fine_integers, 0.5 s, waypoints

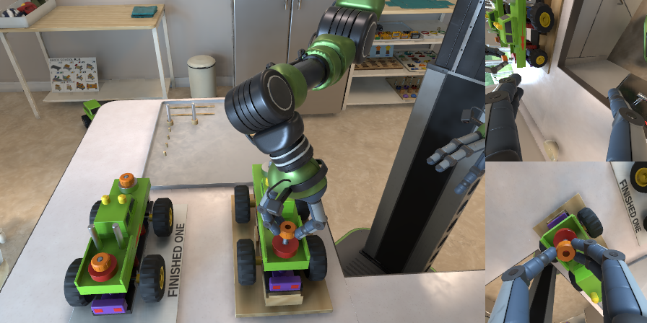R 658 30 1107, 3 -4 -100, 42 -91 4, 21, tips 0 -21 145, 12 16 147, -12 17 146. L 298 142 1100, 65 -24 -72, -68 25 -69, 126, tips 0 75 145, 12 -74 147, -12 -74 147. Base. Camera 965 287 1567, -49 -61 -63, -78 63 0
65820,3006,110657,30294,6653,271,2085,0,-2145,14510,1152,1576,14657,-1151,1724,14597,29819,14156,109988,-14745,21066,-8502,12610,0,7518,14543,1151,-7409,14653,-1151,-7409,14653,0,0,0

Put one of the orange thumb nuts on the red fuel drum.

65930,2885,109461,30309,6661,100,550,0,-1416,14300,1151,957,14452,-1151,1117,14395,29818,14109,109995,-14741,21067,-8494,12610,0,7518,14543,1151,-7409,14652,-1152,-7409,14652,-25,-30,1
